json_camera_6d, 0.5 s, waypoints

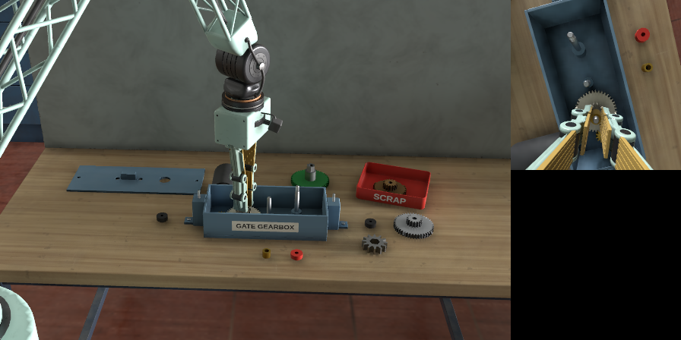R -28 67 1520, -1 87 50, -43 45 -79, 16. Base. Camera 884, 1 -87 -50
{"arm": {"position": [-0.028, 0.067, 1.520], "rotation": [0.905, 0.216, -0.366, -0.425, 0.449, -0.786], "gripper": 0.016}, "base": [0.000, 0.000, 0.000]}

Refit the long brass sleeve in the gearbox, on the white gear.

{"arm": {"position": [-0.028, 0.068, 1.520], "rotation": [0.905, 0.217, -0.366, -0.425, 0.449, -0.786], "gripper": 0.030}, "base": [0.000, 0.000, 0.000]}
